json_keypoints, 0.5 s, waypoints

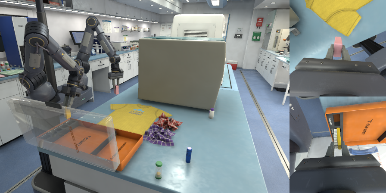R 264 -175 149, 0 -50 -87, 100 0 0, 21. L 303 316 142, 0 0 -100, -54 -84 0, 23. Base. Camera 1052 -907 579, -35 87 -34, 92 38 2
{"right": {"points": [264.5, -114.8, 253.1, 243.7, -174.7, 149.2, 284.9, -174.6, 149.1]}, "left": {"points": [303.4, 316.2, 262.1, 291.7, 297.6, 142.1, 315.0, 334.3, 142.0]}, "base": [0.0, 0.0, 0.000]}

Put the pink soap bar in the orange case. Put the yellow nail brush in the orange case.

{"right": {"points": [266.3, -236.9, 251.6, 247.4, -297.0, 147.8, 284.9, -296.9, 147.7]}, "left": {"points": [290.7, 211.7, 267.3, 272.3, 204.0, 147.3, 309.1, 219.5, 147.3]}, "base": [-0.1, 0.0, 0.000]}
